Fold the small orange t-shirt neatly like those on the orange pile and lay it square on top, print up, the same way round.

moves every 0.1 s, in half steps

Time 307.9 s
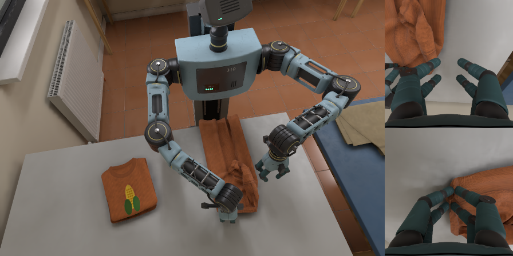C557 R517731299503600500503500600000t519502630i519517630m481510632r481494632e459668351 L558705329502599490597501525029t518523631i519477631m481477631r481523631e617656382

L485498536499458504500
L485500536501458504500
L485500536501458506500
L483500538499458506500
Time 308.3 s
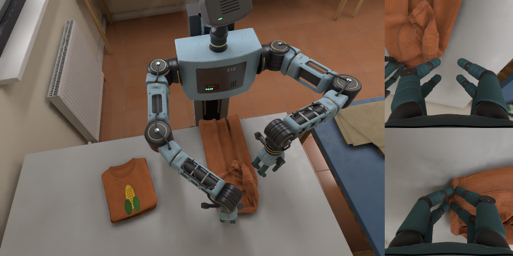C557 R517731299503600500503500600000t519502630i519517630m481510632r481494632e459668351 L555706334501599490588503547029t518523631i519477631m481477631r481523631e618657383

L483498538499458504500
L483498538499458504500
L483498536499458504500
L483500534499458504500
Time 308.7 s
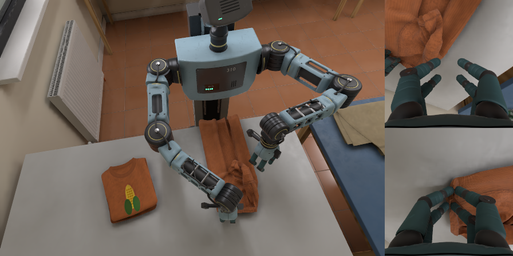C557 R517731299503600500503500600000t519502630i519517630m481510632r481494632e459668351 L553705340502599490577505564029t518523631i519477631m481477631r481523631e618657383

L483500532501458504500e500492500
L483500532501458504500e500492500
L484498530499458504500e496496497
L484498526499458504500e498502498
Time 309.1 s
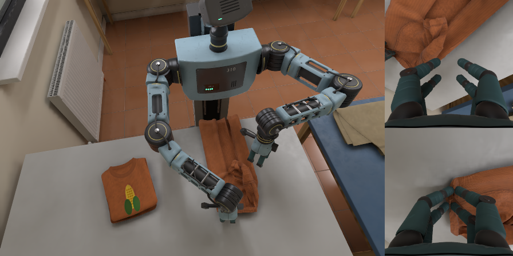C557 R517731299503600500503500600000t518502630i519517630m481510632r481494632e459668351 L550705345502599490557507582029t518523631i519477631m481477631r481523631e618656383

L486498524499458506500e496504497
L489500521499458506500e500500500
L491500519499458504500
L492500513499458504500
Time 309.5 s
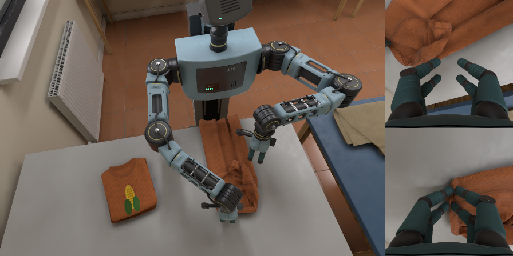C557 R517731299503600500503500600000t519502630i519517630m481510632r481494632e459668351 L549706348501599490536509593029t518523631i519477631m481477631r481523631e618656383

L495498509499460504500
L497498506499470504500
hold
hold
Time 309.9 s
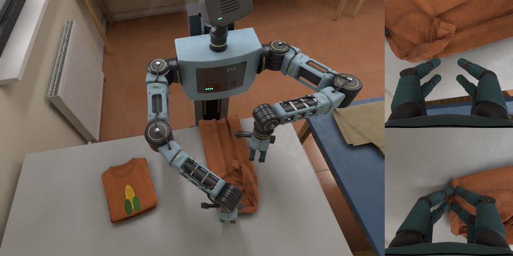C557 R517731299503600500503500600000t519502630i519517630m481510632r481494632e459668351 L548705349501599490521510597029t518523631i519477631m481477631r481523631e618656383

hold
L498500502
hold
L498500502500498500500t500503500i500497500m500497500r500503500
L490500503502488500500
L479500503502476500500
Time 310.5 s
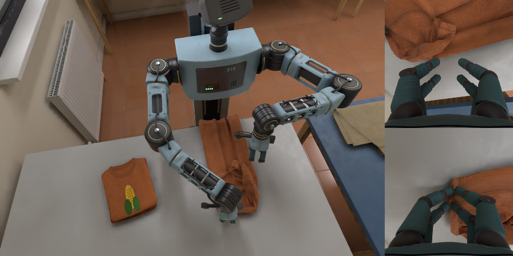C557 R517731299503600500503500600000t518502630i519517630m481510632r481494632e459668351 L548706349501600490519509598033t518525631i519475631m481475631r481525631e618656383

L471500504502466502500
L469502504502460502500
L469502504504458503500
L469504504504456503500
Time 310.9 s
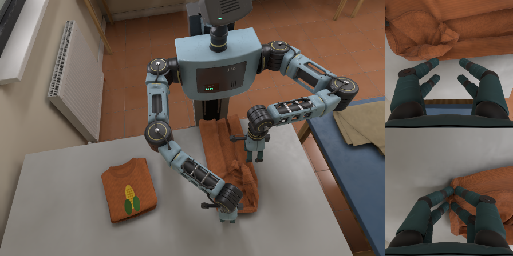C557 R517731299503600500503500600000t518502630i519517630m481510632r481494632e459668351 L543706349502600492499508600035t518526631i519474631m481474631r481526631e614656380

L469506502504456503500
L471508502502456502500
L473508502502458502500
L475510503502458502500e478502487
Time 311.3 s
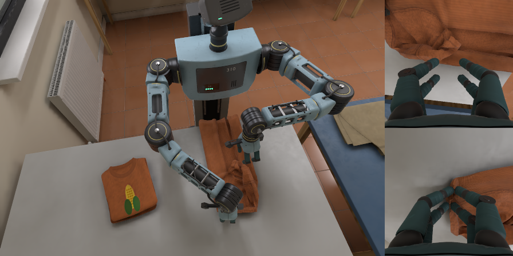C557 R517731299503600500503500600000t519502630i519517630m481510632r481494632e459668351 L539707349503600494475506597035t518526631i519474631m481474631r481526631e609657377

L475510505503458505500e481502489
L475512503503458505500e479500489
L477512503503458505500e479506489
L478512501502458502500e479508489
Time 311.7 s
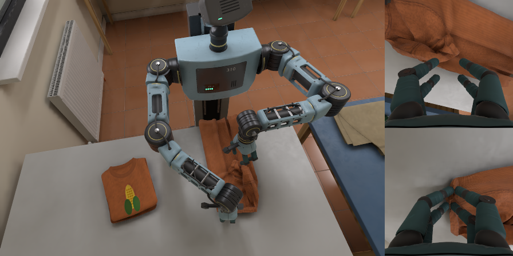C557 R517731299503600500503500600000t519502630i519517630m481510632r481494632e459668351 L535709349502600497453503588035t518526631i519474631m481474631r481526631e606657375

L480514501502456502500e485510492
L482514501502456502500e483510492
L484514502504456503500e489506494
L484516502504458503500e491510495
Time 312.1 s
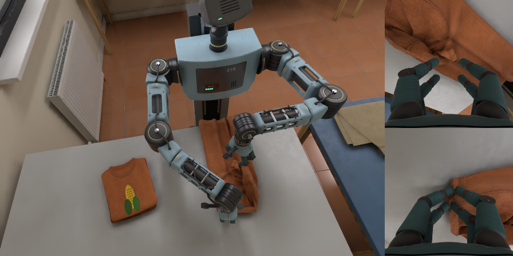C557 R517731299503600500503500600000t519502630i519517630m481510632r481494632e459668351 L532711349501600499433502574035t518526631i519474631m481474631r481526631e604659374

L484518502502464502500
L484522502500470502500
L484528502500474502500
L486532502500476500500
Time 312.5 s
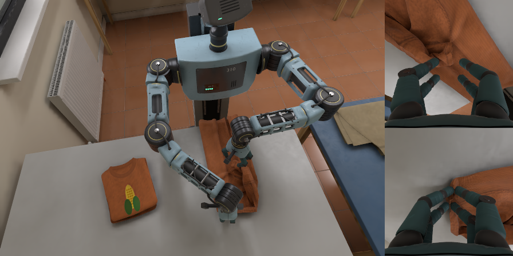C557 R517731299503600500503500600000t519502630i519517630m481510632r481494632e459668351 L529715349500600500420500560035t518526631i519474631m481474631r481526631e602660373

L488534502500476500500
L492536503500478500500
L495536503500484500500
L498534502
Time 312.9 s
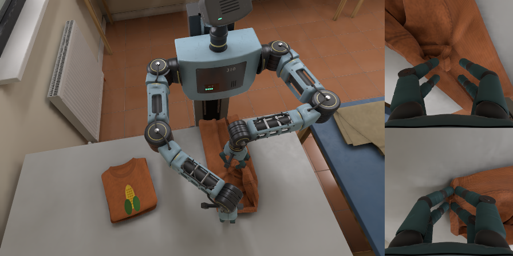C557 R517731299503600500503500600000t519502630i519517630m481510632r481494632e459668351 L528721349500600500413500550035t518526631i519474631m481474631r481526631e600663372

L500534502
L500536502
L500534502
L500530502
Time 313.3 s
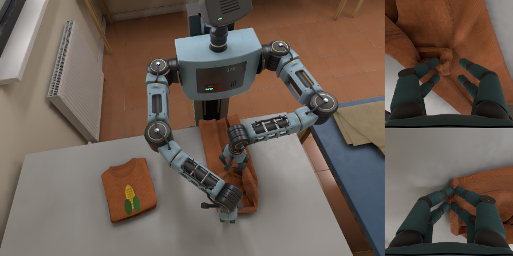C557 R517731299503600500503500600000t519502630i519517630m481510632r481494632e459668351 L528727349500600500413500549035t518526631i519474631m481474631r481526631e600666373

L500524502
L500518502
hold
hold
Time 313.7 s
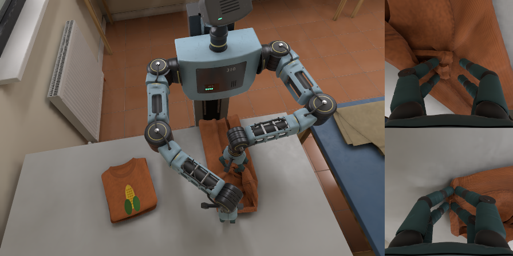C557 R517731299503600500503500600000t519502630i519517630m481510632r481494632e459668351 L528730349500600500413500549035t518526631i519474631m481474631r481526631e600668373

hold
hold
L502500500t500495500i500505500m500505500r500495500
hold
L504500499t500495500i500505500m500505500r500495500
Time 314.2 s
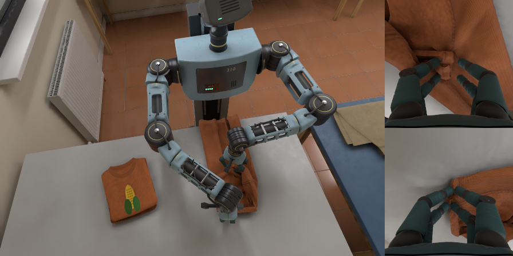C557 R517731299503600500503500600000t518502630i519517630m481510632r481494632e459668351 L528730349500600500413500549029t518523631i519477631m481477631r481523631e600668373

L504498499t500495500i500505500m500505500r500495500
L504498499t500495500i500505500m500505500r500495500
L504498499t500495500i500505500m500505500r500495500
L504498499t500495500i500505500m500505500r500495500
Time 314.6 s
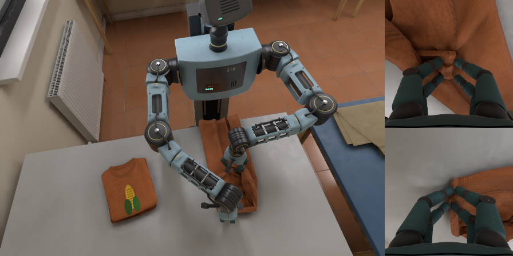C557 R517731299503600500503500600000t519502630i519517630m481510632r481494632e459668351 L528730349500600500413500549019t518518631i519482631m481482631r481518631e600668373

L504498499t500495500i500505500m500505500r500495500
L504498499t500495500i500505500m500505500r500495500
L506498501t500495500i500506500m500505500r500495500
L506498501t500495500i500506500m500505500r500495500
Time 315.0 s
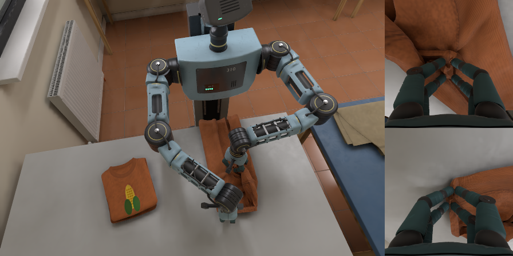C557 R517731299503600500503500600000t519502630i519517630m481510632r481494632e459668351 L529730348500600500413500549007t518511631i519487631m481488631r481512631e601668373

L504498501t500495500i500506500m500505500r500495500
L502500500t500495500i500506500m500505500r500495500
Lt500494500i500506500m500505500r500494500
Lt500493499i500508499m500506500r500494500
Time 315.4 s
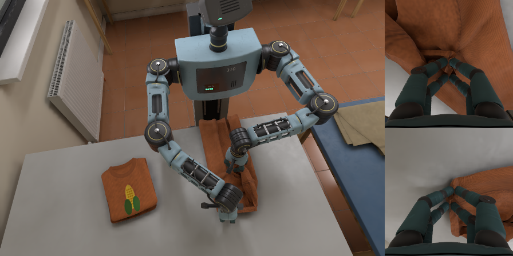C557 R517731299503600500503500600000t519502630i519517630m481510632r481494632e459668351 L530730348500600500413500549001t518508632i519490633m481492632r481508632e601668373

Lt500497499i500504498m500507499r500493499
Lm500508499r500492499
Lt500485493i500522489m500519490r500481490
Lt500476486i500536478m500533478r500467478
Lt500469479i500544466m500542465r500458465
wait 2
L504486503
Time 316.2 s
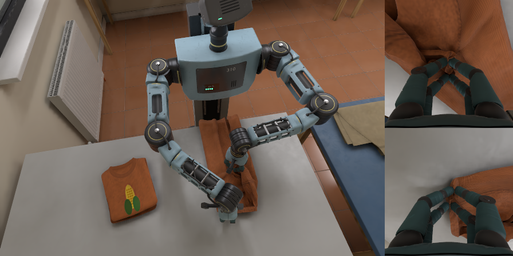C557 R517731299503600500503500600000t519502630i519517630m481510632r481494632e459668351 L530730348500600500413500549000t518506632i519491633m481493633r481506633e601668373

L506474501e506484501
L510466501500502500500e508476501
L512464502m500540466e514478504
L514464500
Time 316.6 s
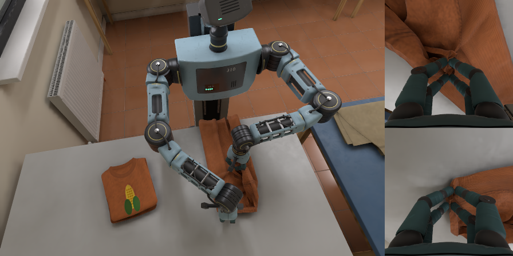C557 R517731299503600500503500600000t519502630i519517630m481510632r481494632e459668351 L531725348500600500413500550000t518506632i519491633m481494632r481506633e603665374

L516464500500504500500
L521464497498508500500r500460466
L525464495496516499500
L529464492496520499500
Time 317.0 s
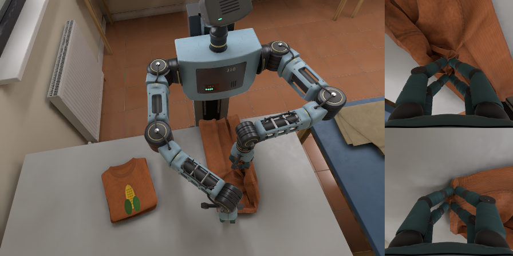C557 R517731299503600500503500600000t519502630i519517630m481510632r481494632e459668351 L534720347500600499415501553000t518506632i519491633m481494632r481506633e605662375

L534462491496522497500
L540462487496522497500m500540467
L542462486496522497500
L543466484496524497500
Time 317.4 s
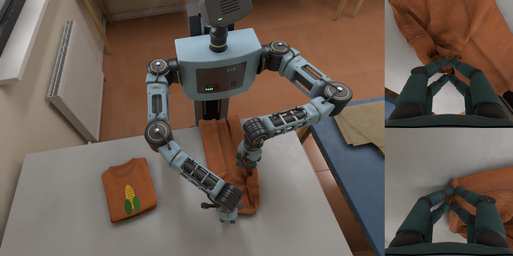C557 R517731299503600500503500600000t519502630i519517630m481510632r481494632e459668351 L541713345501600497423503564000t519506632i519491633m481494632r481506633e610660377

L542468486494524497500
L538470485494524497500
L534474487494522497500
L526480489496522497500
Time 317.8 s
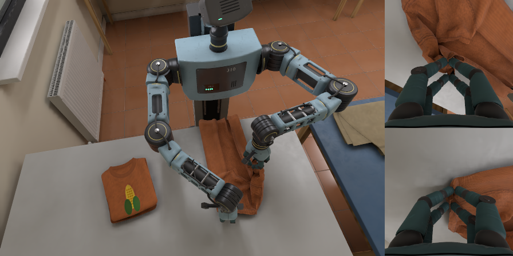C557 R517731299503600500503500600000t518502630i519517630m481510632r481494632e459668351 L547709342501600494432506573000t519506632i519491633m481494632r481506633e614658380

L519486493496522497500
hold
hold
hold
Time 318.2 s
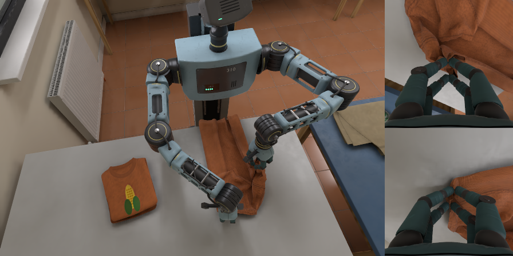C557 R517731299503600500503500600000t519502630i519517630m481510632r481494632e459668351 L549708341502600492438507579000t519506632i519491633m481495632r481505632e616657381

L500498502r500462468
hold
hold
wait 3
L504498499500516500500
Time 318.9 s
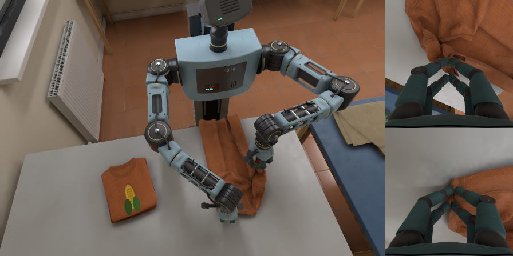C557 R517731299503600500503500600000t518502630i519517630m481510632r481494632e459668351 L549708341502600492438507579000t519506632i519491633m481495632r481505632e616657381

L508498497500530498500
L513496496498540498500
L513496494499544496500e505494505
L513496494499546496500
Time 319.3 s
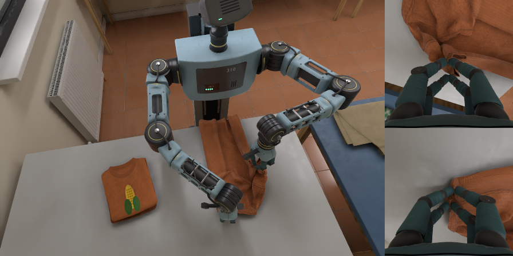C557 R517731299503600500503500600000t519502630i519517630m481510632r481494632e459668351 L551707340501600492454508588000t519506632i519491633m481495632r481505632e617657382

L511496493501548496500
L511496493501548496500
L511498495501546496500
L511498495499546496500
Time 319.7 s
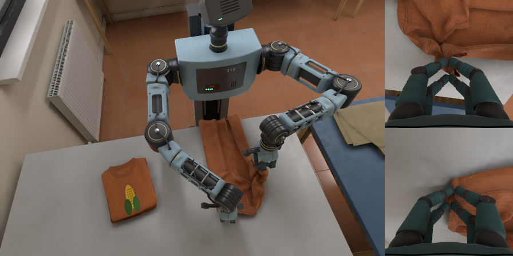C557 R517731299503600500503500600000t519502630i519517630m481510632r481494632e459668351 L553707339501600492482509598000t519506632i519491633m481495632r481505632e618656383

L511498495499546496500
L509496495499546494500
L509496495499546494500
L507496495501546496500
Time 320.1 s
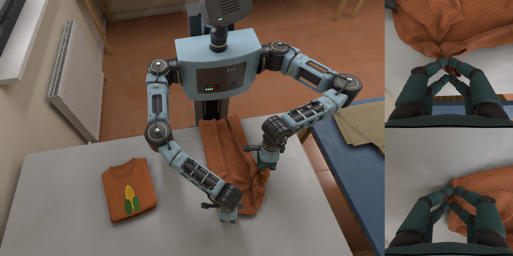C557 R517731299503600500503500600000t519502630i519517630m481510632r481494632e459668351 L555707338502600490508509599000t519506632i519491633m481495632r481505632e618657384

L507498495501546496500
L505498495501548496500e500496500
L505498495499548496500
L505498495499546496500
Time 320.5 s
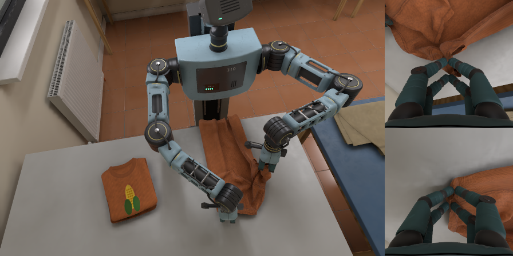C557 R517731299503600500503500600000t519502630i519517630m481510632r481494632e459668351 L556706337501600490534509594000t519506632i519491633m481495632r481505632e619656384

L503498494499546494500
L503498494501546494500
L503498494501546494500
L503498494501546494500
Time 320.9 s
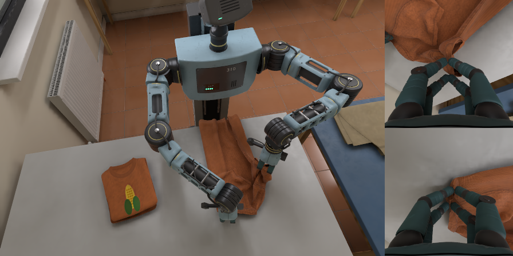C557 R517731299503600500503500600000t519502630i519517630m481510632r481494632e459668351 L556706335502599490556507582000t519506632i519491633m481495632r481505632e619656384

L503498496499548494500
L501498496499548496500
L501498496499548496500
L501498494499546496500e498492500
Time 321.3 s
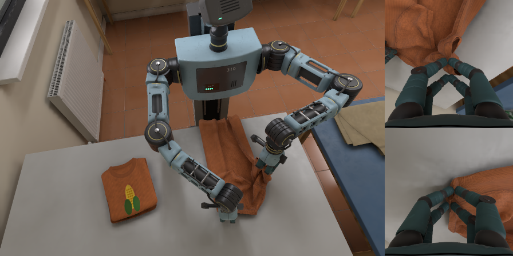C557 R517731299503600500503500600000t518502630i519517630m481510632r481494632e459668351 L557706334502599489576506564000t519506632i519491633m481495632r481505632e619656384

L503500494501546494500
L503498496501546494500
L500498498501546494500
L500498498499546494500
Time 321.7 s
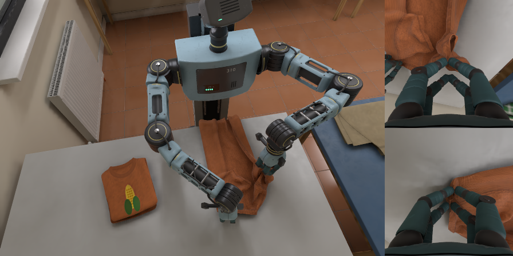C557 R517731299503600500503500600000t518502630i519517630m481510632r481494632e459668351 L557706333502599489590503543000t519506632i519491633m481495632r481505632e618655384

L500498498499546494500
L500498498499548494500
L498498500501546494500
L494498501501546494500
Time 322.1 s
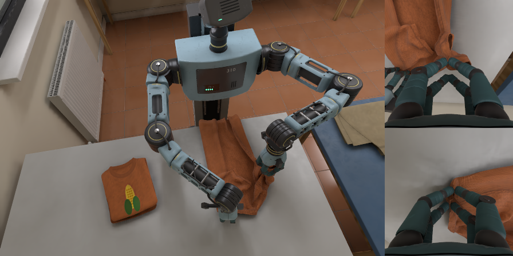C557 R517731299503600500503500600000t519502630i519517630m481510632r481494632e459668351 L557706333502599488598500518000t519506632i519491633m481495632r481505632e618656384

L490498503499544494500
L481496503499542496500
L475496503499542496500
L475494503499542494500
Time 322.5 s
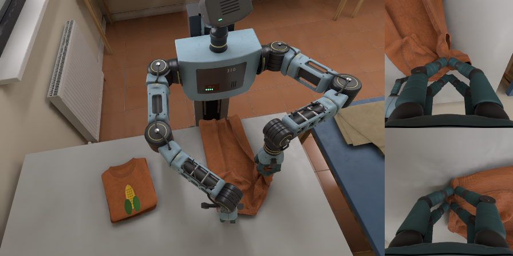C557 R517731299503600500503500600000t518502630i519517630m481510632r481494632e459668351 L555706333502599487600497494000t519506632i519491633m481495632r481505632e617656383

L479496503499540494500
L488496502499528496500
L494498503498516498500
hold
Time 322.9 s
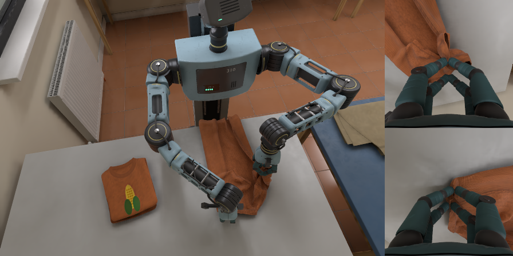C557 R517731299503600500503500600000t519502630i519517630m481510632r481494632e459668351 L553705333502599486598495480000t519506632i519491633m481495632r481505632e616655382

hold
hold
L484500500498510498500e485490490
L468502498499520496500e476494483
L456506496497528494500e463494475
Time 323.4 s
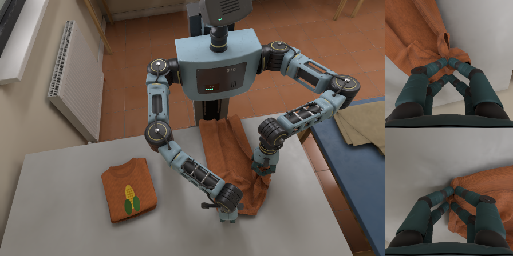C557 R517731299503600500503500600000t519502630i519517630m481510632r481494632e459668351 L551705333503599486597494475000t519506632i519491633m481495632r481505632e614655381

L450510495497530492500
L450512495495530491500
L452512495495532491500
L454514498495532491500
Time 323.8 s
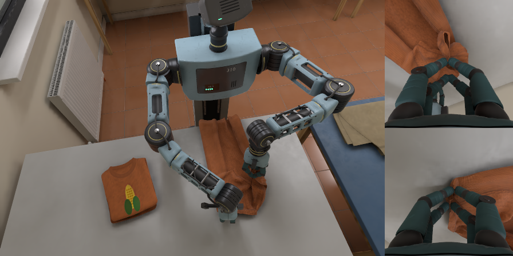C557 R517731299503600500503500600000t518502630i519517630m481510632r481494632e459668351 L543707332505598483591489459000t519506632i519491633m481495632r481505632e608654377

L454516498497532492500
L454518498497530492500
L454520498497528494500
L454524498497528494500
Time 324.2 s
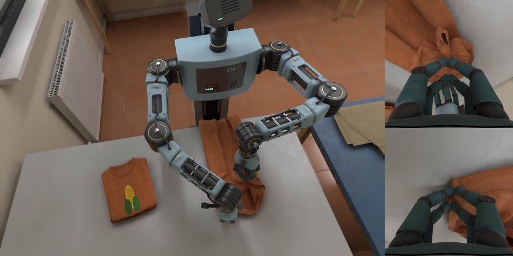C557 R517731299503600500503500600000t519502630i519517630m481510632r481494632e459668351 L536710331506598481582484445000t519506632i519491633m481495632r481505632e602655373

L454528498497528494500
L456532498497528492500
L458534498497528492500
L462534499497528492500
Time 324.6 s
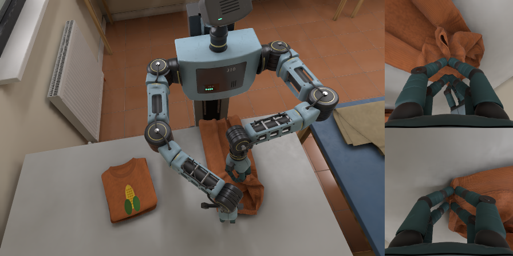C557 R517731299503600500503500600000t519502630i519517630m481510632r481494632e459668351 L529715330508597479572480433000t519506632i519491633m481495632r481505632e595657371

L466532499497526492500
L472532500497522494500
L474532500499516494500
L475534503499514496500
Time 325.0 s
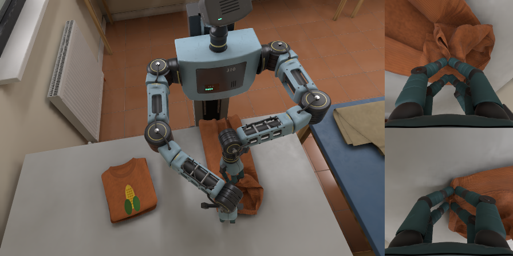C557 R517731299503600500503500600000t519502630i519517630m481510632r481494632e459668351 L524721330509597477562476425000t519506632i519491633m481495632r481505632e590659369

L478534501499512496500
L480532501499510496500
L484530502499510496500e477504495
L488524502499510494500e478502497
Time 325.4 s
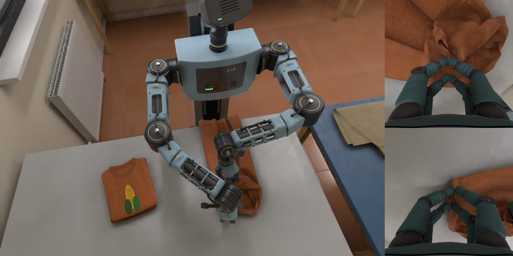C557 R517731299503600500503500600000t518502630i519517630m481510632r481494632e459668351 L520726329510596476556474421000t519506632i519491633m481495632r481505632e586661368

L492516503499510494500
hold
R500498502 L498504502
L500502502498502500500
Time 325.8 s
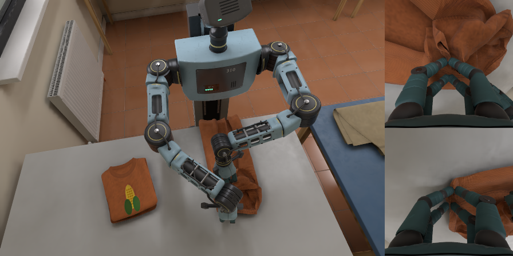C557 R517731299503600500503500600000t519502630i519517630m481510632r481494632e459668351 L519728329512596475552473419000t519506632i519491633m481495632r481505632e584661368

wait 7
L502498500
hold
hold
hold
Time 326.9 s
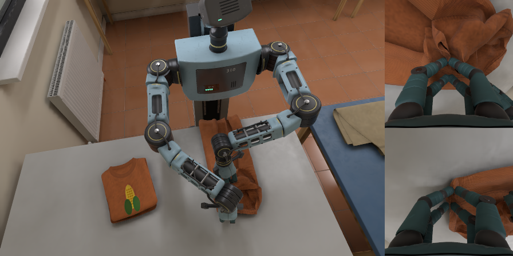C557 R517731299503600500503500600000t519502630i519517630m481510632r481494632e459668351 L519728329512596474552472419000t519506632i519491633m481495632r481505632e584661368

L498500502
L496502499
L494502499
L494502499
L492502499
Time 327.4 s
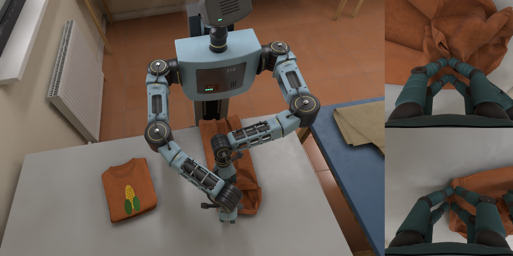C557 R517731299503600500503500600000t518502630i519517630m481510632r481494632e459668351 L519729329512596474552472419000t519506632i519491633m481495632r481505632e583662368

L492502499
hold
hold
hold
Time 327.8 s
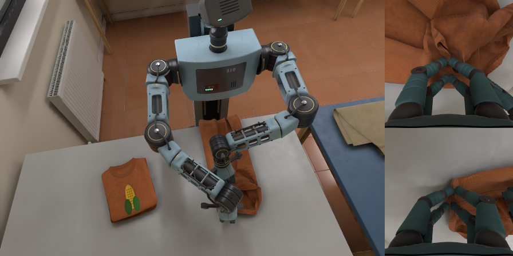C557 R517731299503600500503500600000t518502630i519517630m481510632r481494632e459668351 L518729328512596474552472419000t519506632i519491633m481495632r481505632e582662368

hold
Lt499473482i500540470m500535472r500465472
L502498502t499487491i500524485m500519487r500481486
L502496502t499504498i500502496m500497497r500503497
L500494500t499510500i500493499m500489500r500511500
L500494500t499510500i500491499r500510500
L500494502r500508501
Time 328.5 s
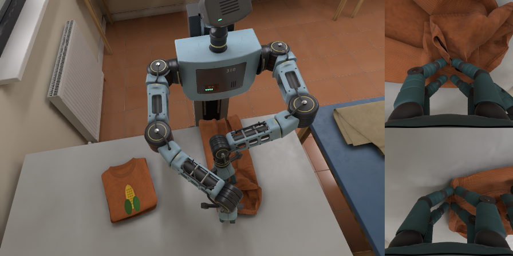C557 R517731299503600500503500600000t519502630i519517630m481510632r481494632e459668351 L518729328512596474552472419011t518514631i519487631m481488631r481512631e582662368

Lt500503500i500496500
Lt501500500i500499500m500498500
Li500501500
Lt500499500
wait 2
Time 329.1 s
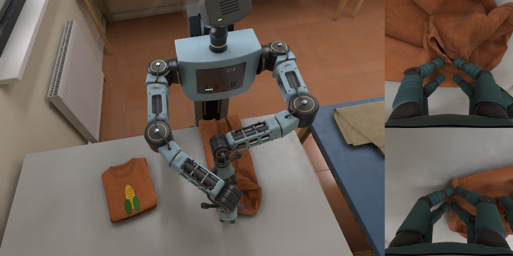C557 R517731299503600500503500600000t519502630i519517630m481510632r481494632e459668351 L518728328512596474552472419016t519516631i519484631m481484631r481516631e582661368

L495486505t500510500i500490500m500490500r500510500
L492472511
L490462515
L492458513i500496500
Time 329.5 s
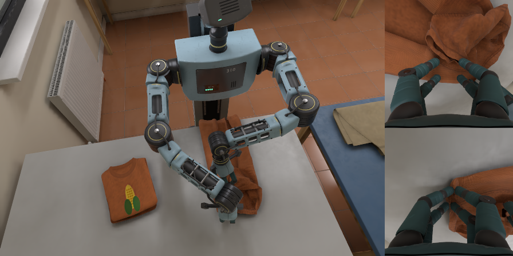C557 R517731299503600500503500600000t519502630i519517630m481510632r481494632e459668351 L517725329511596474552472419033t519525631i519476631m481476631r481524631e582660368

L494460511
L499462508
L508464503503494505500
L520466501505490507500
